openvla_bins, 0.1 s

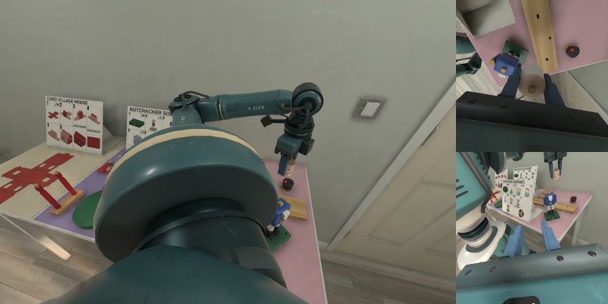R 283 301 86, -50 -29 81, 85 -31 42, 34. L 176 45 514, -1 78 62, 69 -45 57, 41. Base. Head 74 37. Camera 618, 0 -80 -61

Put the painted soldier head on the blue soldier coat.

128 128 128 128 128 128 78 126 130 123 126 122 124 71 128 128 128 128 128
